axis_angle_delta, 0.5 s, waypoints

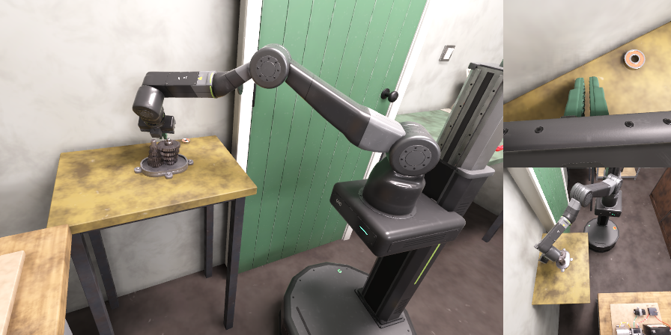R 691 -482 46, -15 -63 -76, -97 25 -1, 6. Base. Camera 697 499 508, -30 -80 -52, -95 30 9

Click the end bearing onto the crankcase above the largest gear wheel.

position: -6.7 -0.3 3.0; rotation: -0.62 0.10 0.78 20.8; gripper: 5.6
